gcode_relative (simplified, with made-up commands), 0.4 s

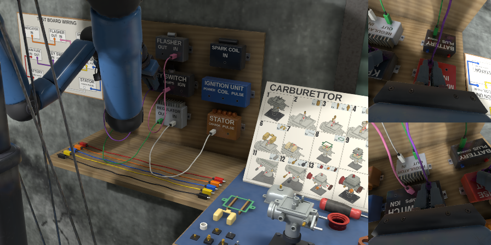R 619 31 235, 65 4 -76, 0 100 5, 12. L 618 162 234, 65 -4 -76, 0 100 -5, 12. Base. Camera -676 -776 677, 83 44 -36, 47 -88 2

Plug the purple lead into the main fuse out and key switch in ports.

T1 G91 G1 X-0.6 Y-0.1 Z0.0 A0.0 B0.0 C0.0 S26.8
T2 G91 G1 X0.0 Y0.7 Z-0.1 A0.0 B0.0 C0.0 S27.3
M100 (base) -0.3 0.0 0.0
